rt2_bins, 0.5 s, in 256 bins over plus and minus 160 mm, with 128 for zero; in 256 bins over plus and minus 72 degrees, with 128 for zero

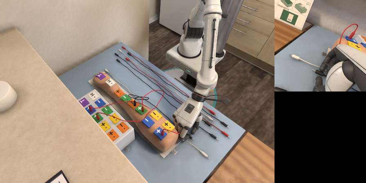R 583 415 1, 8 25 -97, 100 -4 8, 8, tips 25 46 155, 25 88 157, 9 61 105, -14 57 94, -30 56 84. Base. Camera 1013 553 860, -39 -48 -79, -74 67 -3

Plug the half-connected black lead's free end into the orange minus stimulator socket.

0 128 128 126 128 128 128 252 128 131 128 129 124 128 128 128 128 128 128 128 128 128 128 128 128 128
